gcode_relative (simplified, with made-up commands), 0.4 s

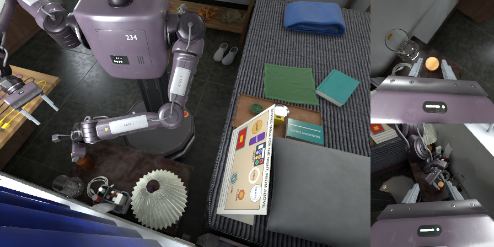R 307 -325 355, 40 58 -71, 82 -57 0, 70. L 383 -289 153, 15 -55 -82, -97 -26 0, 48. Base. Camera 696 237 973, -51 -3 -86, -4 100 -1

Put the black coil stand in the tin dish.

T2 G91 G1 X-6.2 Y16.6 Z40.6 A-2.8 B-0.4 C-4.4 S47.6
